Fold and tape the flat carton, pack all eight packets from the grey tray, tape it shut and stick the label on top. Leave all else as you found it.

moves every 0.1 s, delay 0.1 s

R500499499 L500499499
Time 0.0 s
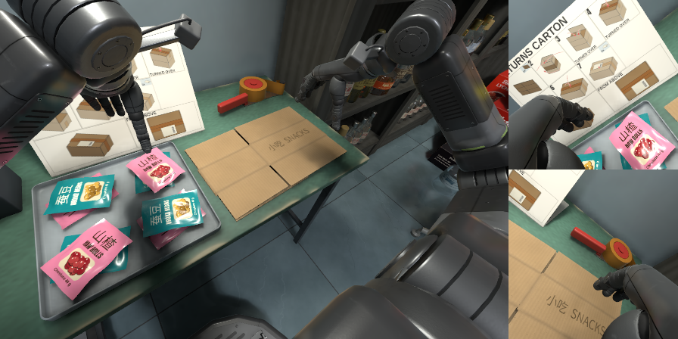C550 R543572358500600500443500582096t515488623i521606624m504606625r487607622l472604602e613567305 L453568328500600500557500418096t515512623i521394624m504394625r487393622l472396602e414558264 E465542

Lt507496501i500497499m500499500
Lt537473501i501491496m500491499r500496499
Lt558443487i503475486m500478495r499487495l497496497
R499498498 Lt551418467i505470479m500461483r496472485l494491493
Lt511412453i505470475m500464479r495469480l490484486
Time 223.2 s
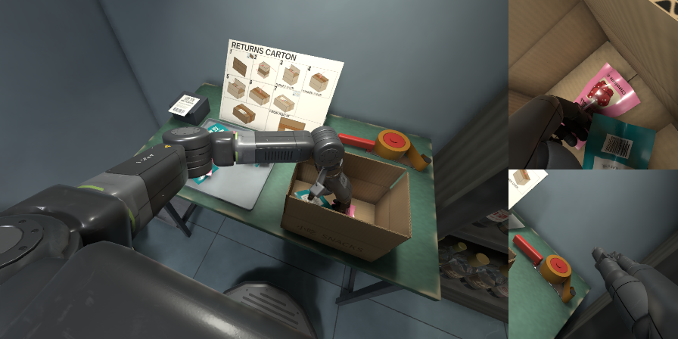C554 R624590296503596528512472595030t556604575i527644597m504654602r483645598l460623585e627540182 L549647326476597509410474536060t515491624i521416625m504416625r488416621l473414610e463590327 E522553

L499497500
L499487500
L499476500
L499469500
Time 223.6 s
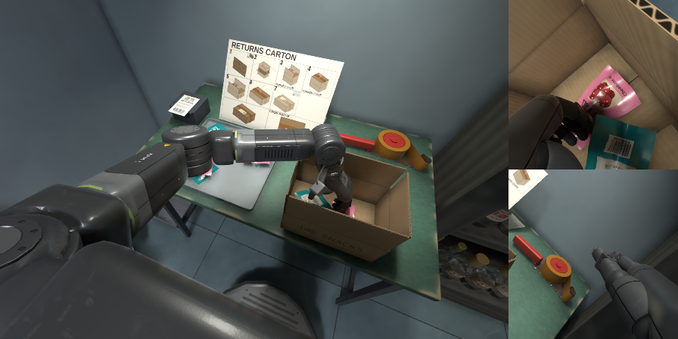C554 R624590296503596528512472595030t556604575i527644597m504654602r483645598l460623585e627540182 L549643326476597509410474536060t515491624i521415625m504415625r488415621l472413609e463588328 E522553

L499468500
L498469500
L499471500
L499481500
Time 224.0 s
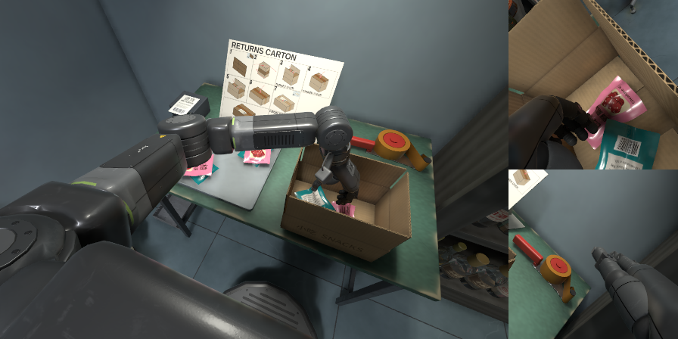C554 R624590296503596528512472595030t556604575i527644597m504654602r483645598l460623585e627540182 L549632326476597509410474536060t515491624i521415625m504415625r488415621l472413609e463584330 E522553

hold
hold
L499499500
hold
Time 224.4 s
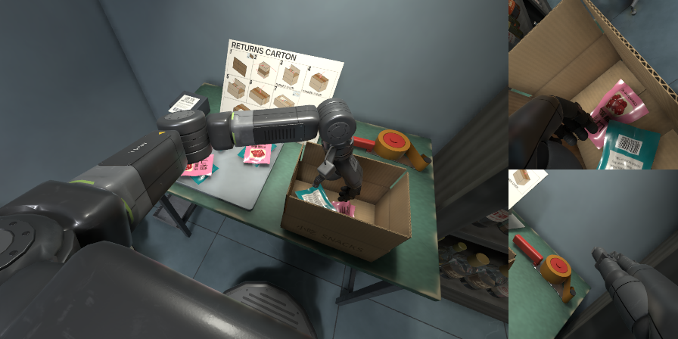C554 R624590296503596528512472595030t556604575i527644597m504654602r483645598l460623585e627540182 L549629326476597509410474536060t515491624i521415625m504415625r488415621l472413609e463582331 E522553

hold
hold
hold
hold
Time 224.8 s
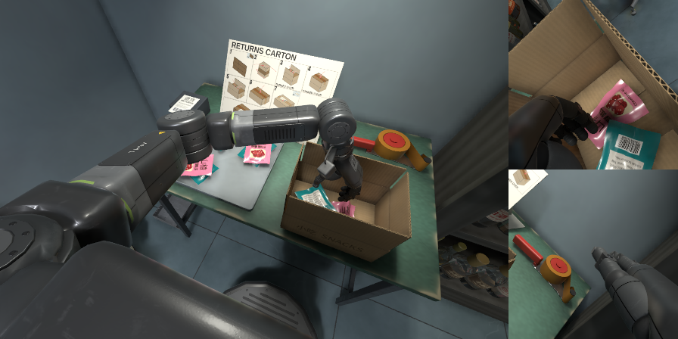C554 R624590296503596528512472595030t556604575i527644597m504654602r483645598l460623585e627540182 L549629326476597509410474536060t515491624i521415625m504415625r488415621l472413609e463582331 E522553

L498477499t500503500i500498500m500498500r500498500l500498500
L498455500e502476509
L498444502t500502500l500498500
L495450504500499500500
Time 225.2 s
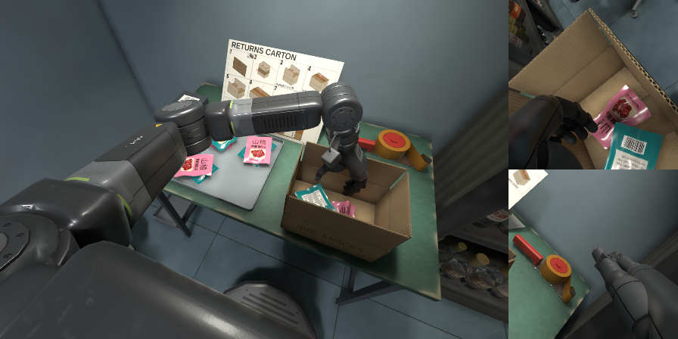C554 R624590295503596528512472595030t556604575i527644597m504654602r483645598l460623585e627540182 L549617326476597509410474536064t515493624i521414625m504414625r488413621l472411609e463577333 E522553

L488460512499497499500
L480472521499496497500
L471485531498494496500
L466494537498493496500
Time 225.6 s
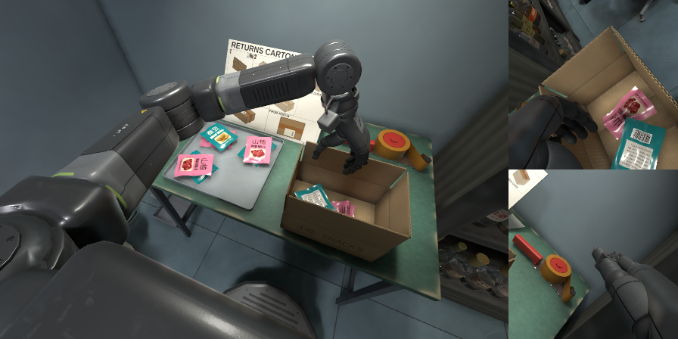C554 R624590296503596528513472595030t556604575i527644597m504654602r483645598l460623585e627540182 L544602332479597508408477532064t515493624i521414625m504414625r488413621l472411609e459570336 E522553

L463499541497493495500
L463500542497493495500
L462501542497492495500
L463502541498492495500
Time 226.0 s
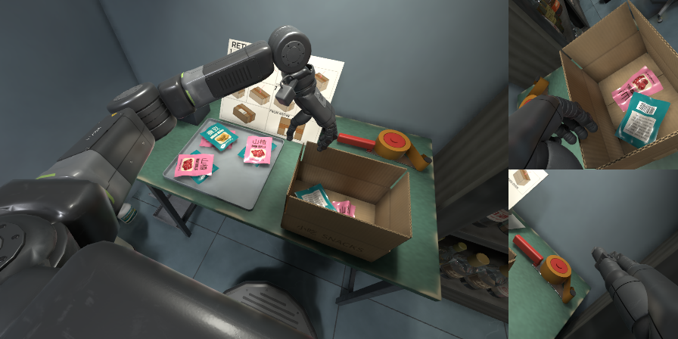C554 R624590295503596528512472595030t556604575i527644597m504654602r483645598l460623585e627540182 L530602348485599502404485523064t515493624i521414625m504414625r488413621l472411609e444571336 E522553

L464508540498493495500e471502495
L466515537498494496500
L469525534498494496500
L472533531498494496500
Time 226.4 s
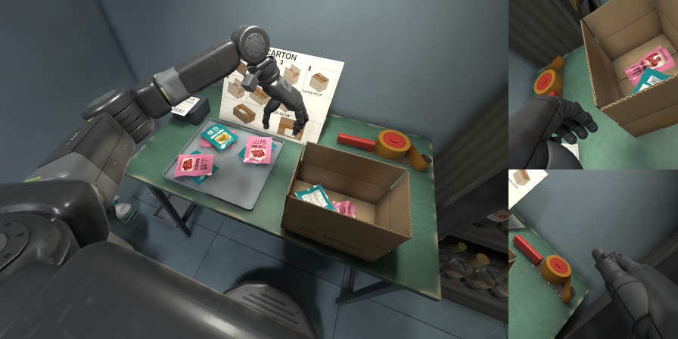C554 R624590295503596528512472595030t556604575i527644597m504654602r483645598l460623585e627540182 L516607364492600497401492514064t515493624i521414625m504414625r488413621l472411609e433572334 E522553

L473538530499494497500
L474539529499495497500
L474540528499495496500
L476537526499495496500
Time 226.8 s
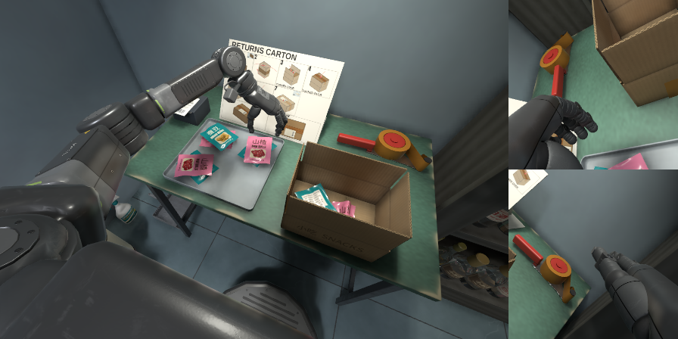C554 R624590295503596528512472595030t556604575i527644597m504654602r483645598l460623585e627540182 L505622376497600494400497506064t515493624i521414625m504414625r488413621l472411609e428578331 E522553

L484523516
L494509506
hold
L500499499
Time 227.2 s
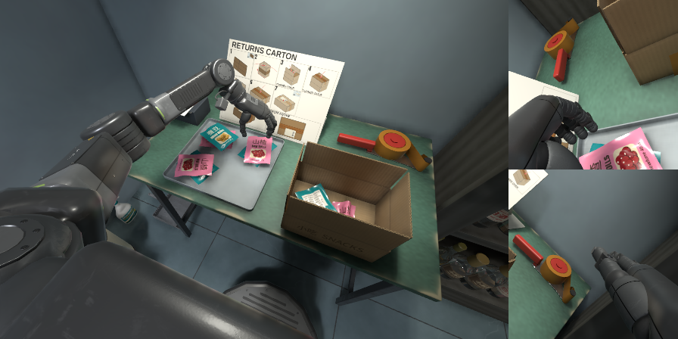C554 R624590295504596528512472595030t556604575i527644597m504654602r483645598l460623585e627540181 L500631382500600493400500503064t515493624i521414625m504414625r488413621l472411609e428582329 E522553

hold
hold
L501519502499503500500
L503538504499506500500
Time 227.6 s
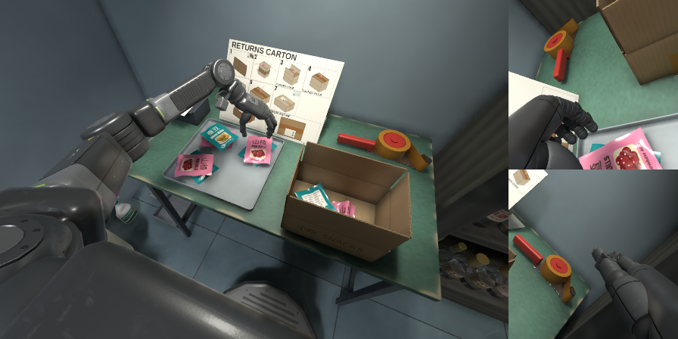C554 R624590295503596528512472595030t556604575i527644597m504654602r483645598l460623585e627540182 L500631382500600494400500503064t515493624i521414625m504414625r488413621l472411609e428582329 E522553

L503546504499506500500
L502538504501504500500
L501530502501503500500
L500523500
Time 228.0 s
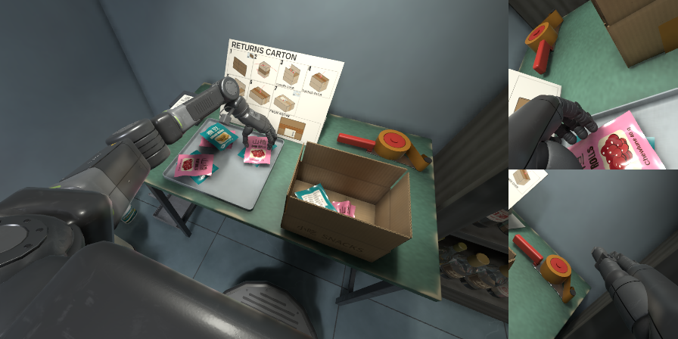C554 R624590295503596528512472595030t556604575i527644597m504654602r483645598l460623585e627540181 L502650383499600493401500511064t515493624i521414625m504414625r488413621l472411609e439588329 E522553

L499512500
hold
hold
hold
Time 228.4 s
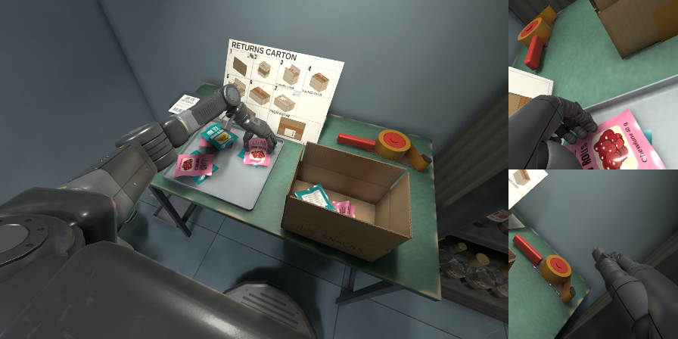C554 R624590295503596528512472595030t556604575i527644597m504654602r483645598l460623585e627540182 L502653384499600493401500511064t515493624i521414625m504414625r488413621l472411609e441589328 E522553

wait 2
Lt500495500i500505500m500505500r500505500l500503500
L499500499l500503500
Lt500495500i500505500m500505500r500505500l500502500
Lt500496500i500505500m500505500r500505500l500498499
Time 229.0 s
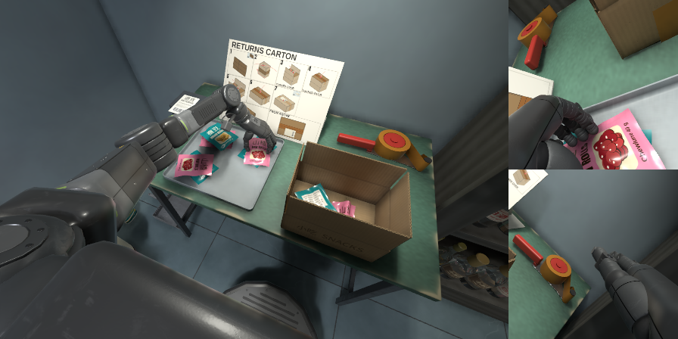C554 R624590295503596528512472595030t556604575i527644597m504654602r483645598l460623585e627540182 L502653383499600493401500511057t515490624i521418625m504417625r488417621l473417611e441589328 E522553

L499499500t500496500i500505500m500505500r500505500
Lt500496500i500505500m500505500r500505500
Lt500496500i500505500m500505500r500505500l499492498
Lt500496500i500505500m500505500r500505500
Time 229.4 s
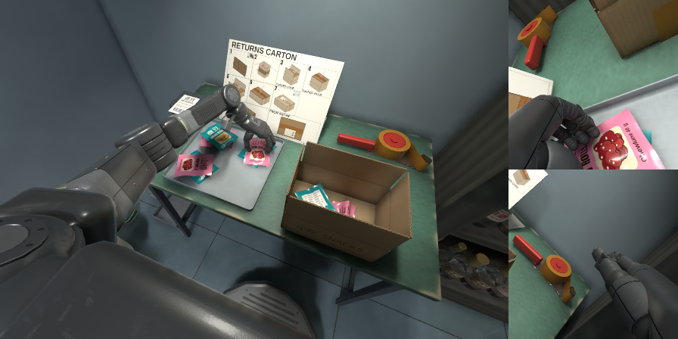C554 R624590295503596528512472595030t556604575i527644597m504654602r483645598l460623585e627540182 L502653383499600493401500511049t515486624i521423626m504422625r488423621l474417611e441589328 E522553

Lt500496500i500506500m500505500r500505500
Lt500495500i500506500m500505500r500505500
Li500506500m500505500r500505500
Lt500495500i500506500m500505500r500505500
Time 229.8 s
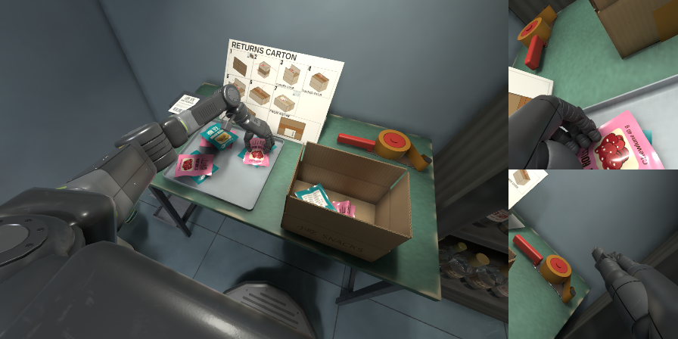C554 R624590295503596528512472595030t556604575i527644597m504654602r483645598l460623585e627540182 L502653383499600493401500511040t515483625i521429626m504427625r488429622l472410609e441589328 E522553

Lt500495500i500507500m500505500r500505500
Lt500495500i500507500m500506500r500505500
Lt500494500i500508500m500506500r500505500
Lt500494499i500508499m500506499r500505500
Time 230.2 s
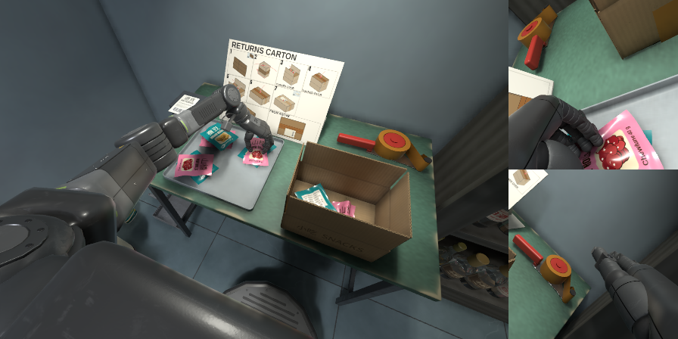C554 R624590295503596528512472595030t556604575i527644597m504654602r483645598l460623585e627540182 L502653383499600493401500511030t515480625i521436626m504434626r488435622l472410609e441589328 E522553

Lt500493499i500509499m500506499r500505500
Lt500493499i500509499m500506499r500505500
Lm500505500r500506500
Li500508499m500504500r500506500
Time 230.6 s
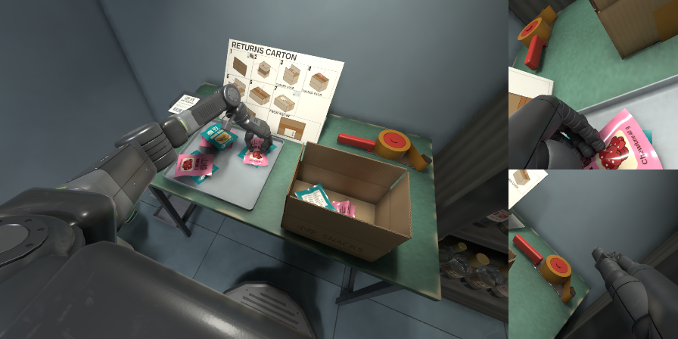C554 R624590295503596528512472595030t556604575i527644597m504654602r483645598l460623585e627540182 L502653383499600493401500511020t516476625i521443626m504440625r488439622l472410609e441589328 E522553

Lt499495500i500508499m500504500r500506499
Lt499494500m500505500r500507499
Li500508498m500505500r500507499
Lt500492499m500505500
